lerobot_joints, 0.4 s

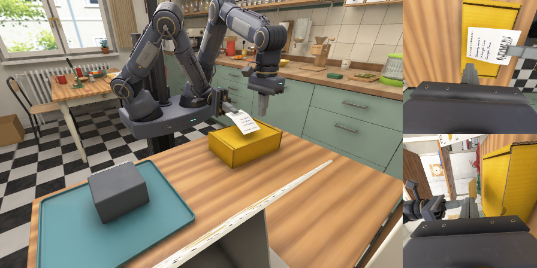R joints -42 58 10 118 54 -90 61, 478 51 142, 99 -9 -11, -11 1 -99, 0. L joints -32 46 -25 67 -2 73 -82, 570 89 162, 4 -1 -100, -100 9 -4, 0. Torso joints 513. Base. Camera 947 -425 419, -72 50 -49, 58 81 -2
{"right_j1.pos": -42.1, "right_j2.pos": 57.9, "right_j3.pos": 10.1, "right_j4.pos": 117.9, "right_j5.pos": 54.2, "right_j6.pos": -90.2, "right_j7.pos": 61.2, "right_grip.pos": 0, "left_j1.pos": -31.9, "left_j2.pos": 46.2, "left_j3.pos": -25.4, "left_j4.pos": 66.6, "left_j5.pos": -1.8, "left_j6.pos": 72.6, "left_j7.pos": -81.7, "left_grip.pos": 0, "t1.pos": 512.9, "forward.pos": 0.0, "left.pos": 0.0, "turn_left.pos": 0.0}

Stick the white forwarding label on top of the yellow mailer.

{"right_j1.pos": -42.0, "right_j2.pos": 59.0, "right_j3.pos": 9.8, "right_j4.pos": 117.8, "right_j5.pos": 53.8, "right_j6.pos": -90.6, "right_j7.pos": 62.0, "right_grip.pos": 0, "left_j1.pos": -31.9, "left_j2.pos": 46.2, "left_j3.pos": -25.4, "left_j4.pos": 66.6, "left_j5.pos": -1.8, "left_j6.pos": 72.6, "left_j7.pos": -81.7, "left_grip.pos": 0, "t1.pos": 512.9, "forward.pos": 0.0, "left.pos": 0.1, "turn_left.pos": 0.0}
